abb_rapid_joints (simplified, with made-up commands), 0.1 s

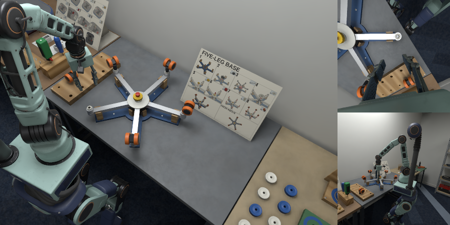R joints -35 9 -20 129 5 42 135, 366 102 186, 1 1 -100, -84 55 0, 61. Torso joints 333. Base. Camera -228 -565 1091, 55 23 -80, 43 -90 4
MoveAbsJ [-35.1,8.6,-19.8,129.1,4.8,42.2,135.3], v10, fine, tool0;
g_MoveTo 60.7;
Set_torso [332.8];
Set_base [0.0,0.0,0.0];

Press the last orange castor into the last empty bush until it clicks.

MoveAbsJ [-37.5,14.9,-15.8,122.0,7.7,42.6,133.4], v400, fine, tool0;
